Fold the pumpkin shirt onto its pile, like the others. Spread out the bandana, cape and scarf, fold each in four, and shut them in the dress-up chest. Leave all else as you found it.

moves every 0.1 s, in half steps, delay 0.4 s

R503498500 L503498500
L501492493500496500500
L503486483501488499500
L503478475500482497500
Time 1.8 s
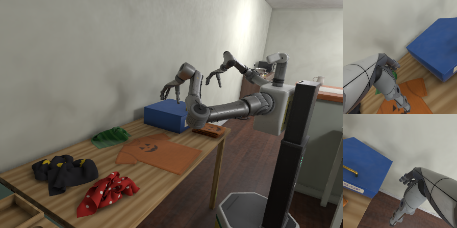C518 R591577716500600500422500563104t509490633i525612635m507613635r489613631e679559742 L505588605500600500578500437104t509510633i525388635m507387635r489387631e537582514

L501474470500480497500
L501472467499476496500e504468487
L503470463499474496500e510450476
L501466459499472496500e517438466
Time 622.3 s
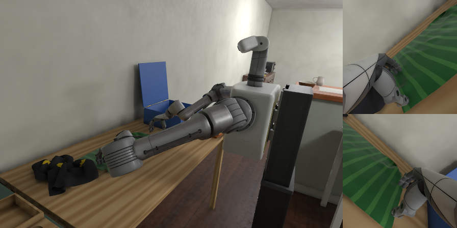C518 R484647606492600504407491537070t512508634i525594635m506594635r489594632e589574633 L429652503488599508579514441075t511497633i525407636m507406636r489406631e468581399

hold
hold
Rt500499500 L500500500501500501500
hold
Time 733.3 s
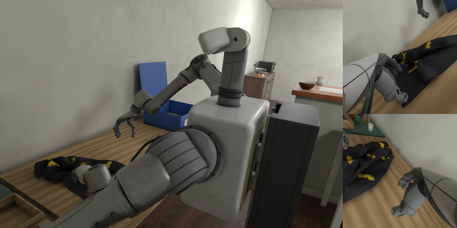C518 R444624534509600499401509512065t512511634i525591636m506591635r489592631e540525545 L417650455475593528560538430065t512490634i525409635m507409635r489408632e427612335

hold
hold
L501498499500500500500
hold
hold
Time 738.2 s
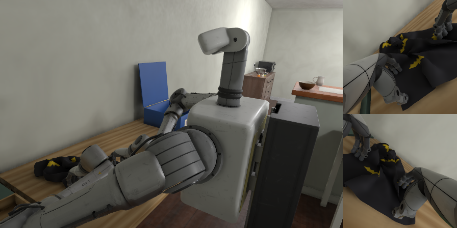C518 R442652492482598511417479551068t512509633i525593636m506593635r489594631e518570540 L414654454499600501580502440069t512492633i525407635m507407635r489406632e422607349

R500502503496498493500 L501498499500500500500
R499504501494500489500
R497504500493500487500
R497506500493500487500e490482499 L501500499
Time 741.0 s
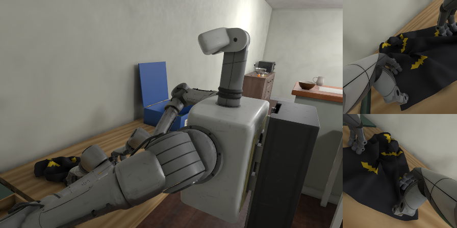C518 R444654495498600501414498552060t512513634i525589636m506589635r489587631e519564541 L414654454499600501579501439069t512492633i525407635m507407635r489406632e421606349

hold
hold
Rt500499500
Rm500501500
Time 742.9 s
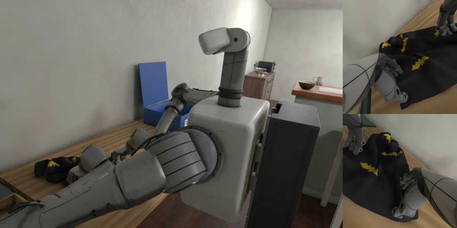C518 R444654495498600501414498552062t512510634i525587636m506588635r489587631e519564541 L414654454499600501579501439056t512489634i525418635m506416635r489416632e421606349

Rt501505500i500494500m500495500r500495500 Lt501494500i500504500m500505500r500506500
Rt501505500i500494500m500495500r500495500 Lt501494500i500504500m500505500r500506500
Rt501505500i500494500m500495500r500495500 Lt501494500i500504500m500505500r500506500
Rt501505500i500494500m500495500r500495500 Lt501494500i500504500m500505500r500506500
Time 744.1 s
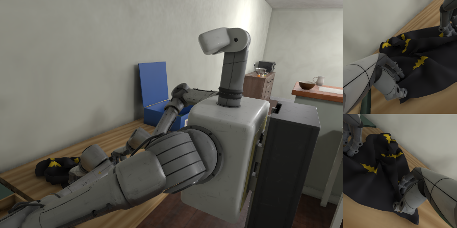C518 R444654495498600501414498552029t514523634i525568635m506569635r489567631e519564541 L415654454499600501579501439028t514478634i525434635m506434635r489439632e421605350

Rt501506500i500494500m500495500r500494500 Lt501492500i500505500m500505500
Rt501506500i500493499m500495500r500494500 Lt501492500i500505500m500505500
Rt501506500i500493499m500495500r500494500 Lt501492500i500505500m500505500
Rt501506500i500493499m500495500r500495500 Lt501491500i500506499m500505500
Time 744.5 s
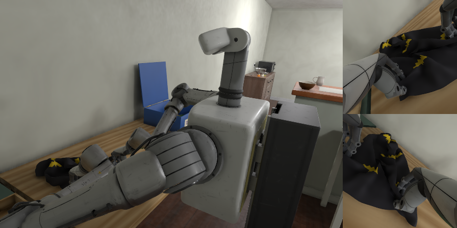C518 R444654495498600501415498552018t515528634i525562636m506563635r489561632e519564541 L415654454499600501579501439016t515473635i525440635m506440636r489446631e421605350

Rt501506500m500495500 Lt502491500
Rt501507500i499496499m500494500 Lt501495499i500501500m500501500
Rt501508500 Lt503476492i497511495m500507496
Rt502514496i498493497m500496498 Lt505461482i494519490m499512493
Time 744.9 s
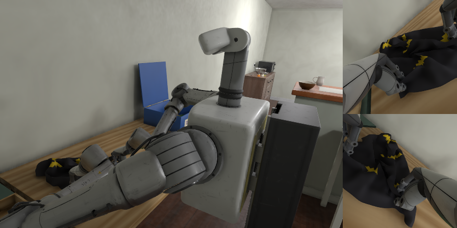C518 R444654495498600501415498552006t516534635i526556636m506557636r489554632e519564541 L415654454499600501579501439003t516465635i525446636m506446636r489449632e421605350

Rt504531488i495484493m499491495 Lt507452475i492524487m499515491
Rt506545477i493476488m498486492 Lt507453475
Rt507547475i491476487m498484491 Lt507454475
Rt507547475 Lt507454475
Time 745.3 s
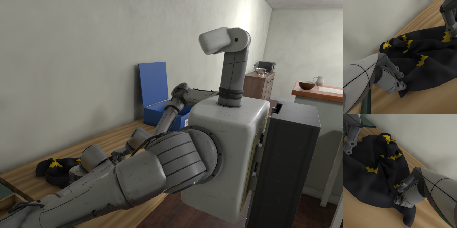C518 R444653495498600501414498552002t516536636i525554636m507553637r489552632e519564541 L415653454499600501579501439000t516463635i526448635m507447636r489449632e421605349

Rt507547475 Lt506454475
Rt507547475 Lt506454475
Rt507547475i492476487 Lt506454475
Rt507547475 Lt506454475
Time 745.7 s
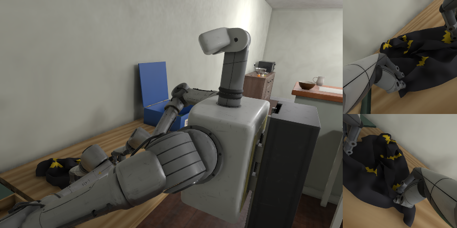C518 R444653495498600501415498552000t516537635i525552635m508554636r489552632e519564541 L414654454499600501579502439000t516462635i526448635m506446636r489449632e421606350

Rt507547475 Lt506454475
Rt507547475 Lt506454475
Rt507547475 Lt506454475
Rt507547475 Lt506454475
Rt507547475 Lt506454475
Rt507547475 Lt506454475
Rt507547475 Lt506454475
Rt507547475 Lt506454475
Rt507547475 Lt506454475
Rt507547475 Lt506454475
R500506500t507547475 L501506499t506454475
Rt507547475 Lt506454475
Rt507547475 Lt506454475
Rt507547475 Lt506454475
Rt507547475 Lt506454475
Rt507547475 Lt506454475
R503506500t507547475 Lt506454475
Rt507547475 Lt506454475
Rt507547475 Lt506454475
Rt507547475 L501508499t506454475
Rt507547475 Lt506454475
Rt507547475 Lt506454475
Rt507547475 Lt506454475
Rt507547475 Lt506454475
Rt507547475 Lt506454475
Rt507547475 Lt506454475
Rt507547475 Lt506454475
Rt507547475 Lt506454475
Rt507547475 Lt506454475
Rt507547475 Lt506454475
R501500501t507547475 L501500499500502500500t506454475
R501488501499500499500t507547475 L501488499499504499500t506454475
R500472503t507547475e499472501 L500472500499508499500t506454475
R499454504499498499500t507547475 L500454500499512499500t506455475
R499442507t507547475 L500442500499512499500t506455475
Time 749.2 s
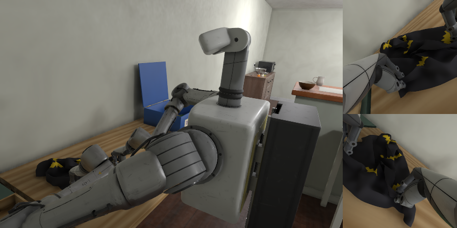C518 R444653495498600501414498552000t516538635i525552635m508554636r489552632e519564541 L415654454499600501579502439000t516462635i526448635m506446636r489449632e421606350

R499440507500498497500t507547475 L499438501499512499500t506455475
R496438510499498496500t507547475 L497436503499508499500t506455475
R493438513499496496500t507547475e510444501 L494436506499504496500t506455475e480456514
R492438517499496496500t507547475e511444500 L494438509499500496500t506455475e482456518
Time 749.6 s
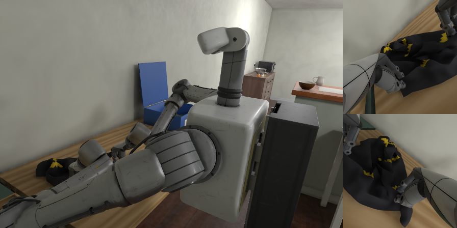C518 R443647496499600500414499551000t516538635i525552635m508555637r489552632e520559542 L414647454500600500575500434000t517461635i526448635m505446636r489449632e419602349

R493436518t507547475e511446500 L493438513497498497500t506455475
R490436518497498497500t507547475 L492438514497496497500t506455475
R490438521497498497500t507547475 L492438517497496497500t506455475
R487440521499498496500t507547475 L492440517497498497500t506455475
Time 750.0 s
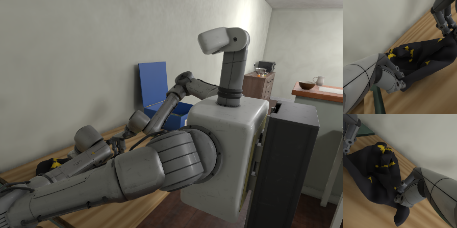C518 R442634499501600499413501549000t516538635i525552635m508555637r489551632e523548543 L413634455502600499572498431000t517461635i526448635m505446636r489449632e415594350

R486438523499496496500t507547475 L492440517497498497500t506455475
R486438520t507547475 L490440516t506455475
R486438520499498499500t507547475e507458490 L489438517500498497500t506455475
R486440517497498497500t507547475e506456489 L490438516499496496500t506455475
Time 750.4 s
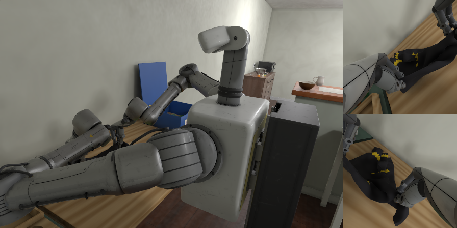C518 R440622503504600497412504548000t516538635i525552635m508555637r489551632e526538544 L411622459504600497574496433000t517461635i526448635m505446636r489449632e412585355

R486438517499498496500t507547475 L489438514t506455475
R486438517t507547475 L489438514499498499500t506455475
R487438516500498497500t507547475 L489440514499500499500t506455475
R486438517t507547475 L489438514499500499500t506455475e496456521
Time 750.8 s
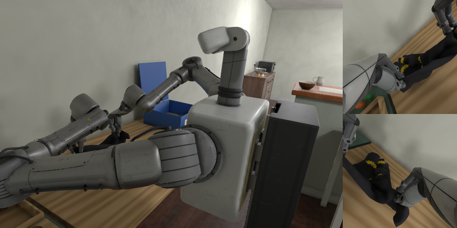C518 R437609508506600496411507546000t516538635i525552635m508555637r489551632e529528543 L409609462506600496575493434000t517461635i526448635m505446636r489449632e410578360

R485438516499498499500t507547475 L489438514499498499500t506455475
R485438516t507547475 L487438516499498499500t506455475
R485438516500500497500t507547475e494470486 L486438514500498497500t506455475
R485440516500500497500t507547475e490470484 L486440514500498497500t506455475
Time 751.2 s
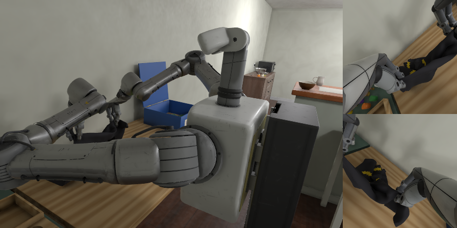C518 R434597512508600495411509545000t516538635i525552635m508555637r489551632e531521541 L406597466508600495575491435000t517461635i526448635m505446636r489449632e409570365

R485438513500498497500t507547475 L487438513t506455475
R485438513500498497500t507547475 L487440513499500499500t506455475
R483438514500498497500t507547475 L486438514499498499500t506455475
R485438516499498499500t507547475 L486438514499498499500t506455475
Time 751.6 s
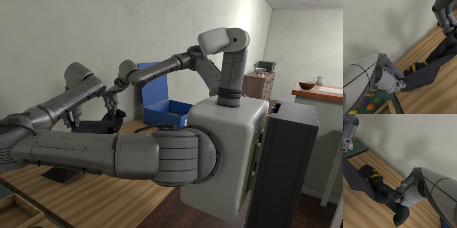C518 R430584516509599494411511544000t516538635i525552635m508555637r489551632e532515539 L404584469510599494576489436000t517461635i526448635m505446636r489449632e409561370

R486438514499498499500t507547475 L487438513499498499500t506455475
R485438513500500497500t507547475 L486440511499500499500t506455475
R483438511t507547475e477480480 L486438511t506455475
R484438510t507547475e479480479 L485438513500500500500t506455475
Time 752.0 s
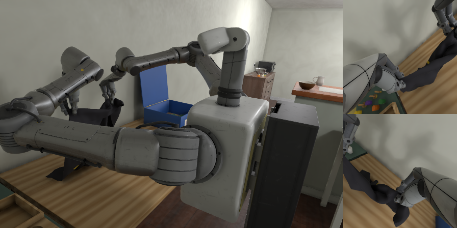C518 R426572519512599494411513543000t516538635i525552635m508555637r489551632e531509536 L400571473511599493576487437000t517461635i526448635m505446636r489449632e410552375

R486436511500500500500t507547475e479484482 L486438511t506455475
R487438513499500499500t507546475e473488482 L486438511500500500500t506455475
R485438513t507546475e470486479 L486438511499500499500t506455475
R485438513t507547475 L486440511t506455475
